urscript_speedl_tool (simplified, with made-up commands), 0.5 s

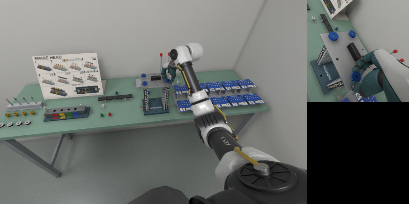R 83 469 628, 0 100 0, -65 0 76, 21, tips 14 28 124, 24 64 125, 6 65 125, -10 40 61, -21 40 55. Base. Head -28 45. Camera 713, 0 71 70, 100 0 0

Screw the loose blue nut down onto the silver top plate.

speedl(in_tool([0.000, -0.001, 0.000, -0.01, 0.00, 1.83]), a=5)
rq_move(238)
set_thumb([0.000, 0.002, 0.000])
set_index([0.000, 0.000, 0.000])
set_middle([0.000, 0.000, 0.000])
set_ring([-0.002, 0.003, -0.006])
set_little([-0.001, 0.003, -0.008])
set_base([0.000, 0.000, 0.000])
set_head([0.00, 0.00])
